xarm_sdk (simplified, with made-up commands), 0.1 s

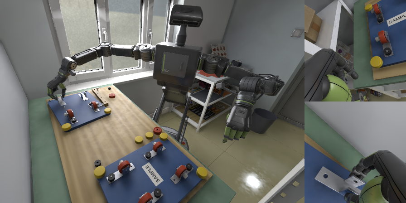R 472 -627 86, 1 -1 -100, 91 -41 1, 24, tips 15 27 124, 23 65 125, 7 66 125, -10 43 56, -22 42 51. L 477 332 177, 0 0 -100, -99 17 0, 14, tips 15 -26 124, 15 -67 125, 6 -43 74, -9 -40 66, -21 -39 59. Base. Camera 972 176 565, -81 -28 -52, -37 93 8
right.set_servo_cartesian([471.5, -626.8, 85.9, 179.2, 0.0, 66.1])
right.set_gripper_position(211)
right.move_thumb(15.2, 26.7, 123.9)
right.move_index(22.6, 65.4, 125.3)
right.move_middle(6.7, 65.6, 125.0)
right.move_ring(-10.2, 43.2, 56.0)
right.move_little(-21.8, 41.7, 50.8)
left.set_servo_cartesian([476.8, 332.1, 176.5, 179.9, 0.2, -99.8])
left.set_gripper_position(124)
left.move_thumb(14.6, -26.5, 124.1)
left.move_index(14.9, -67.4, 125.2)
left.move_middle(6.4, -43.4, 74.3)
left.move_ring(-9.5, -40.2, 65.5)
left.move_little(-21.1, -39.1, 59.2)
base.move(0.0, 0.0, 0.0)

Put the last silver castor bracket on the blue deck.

right.set_servo_cartesian([470.4, -627.0, 78.9, 179.3, 0.1, 66.1])
right.set_gripper_position(78)
right.move_thumb(18.6, 59.6, 111.0)
right.move_index(21.3, 48.1, 119.1)
right.move_middle(5.0, 50.4, 118.6)
right.move_ring(-10.4, 43.5, 55.9)
right.move_little(-21.4, 41.7, 50.7)
left.set_servo_cartesian([476.8, 332.3, 176.5, 179.9, 0.2, -99.8])
left.set_gripper_position(126)
left.move_thumb(13.9, -26.2, 124.0)
left.move_index(14.4, -67.6, 124.9)
left.move_middle(6.4, -43.5, 74.5)
left.move_ring(-9.5, -40.2, 65.6)
left.move_little(-21.4, -39.1, 60.1)
